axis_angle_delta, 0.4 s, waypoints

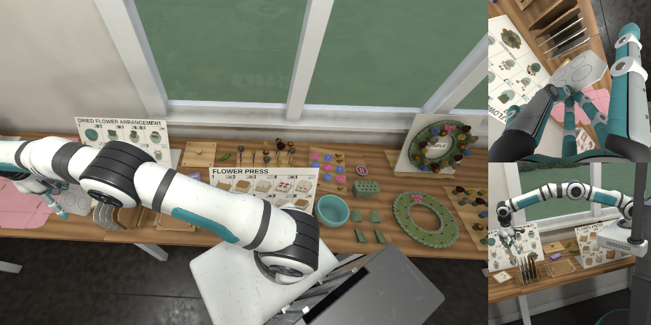R 621 499 298, 18 -7 -98, 41 91 1, 1, tips 0 -5 146, 102 -33 138, 6 8 148, -6 8 147, -101 -32 139. Base. Camera 6 154 942, 49 -30 -82, -52 -86 0

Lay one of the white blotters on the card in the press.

position: -7.6 -4.8 4.0; rotation: -0.77 -0.21 0.61 23.8; gripper: 0.0; thumb: 0.0 1.3 -0.8; index: -0.2 0.1 0.2; middle: -1.0 -1.3 -1.0; ring: 0.9 -1.1 -0.9; little: 0.3 0.1 0.2
base: 0.0 -0.1 0.0
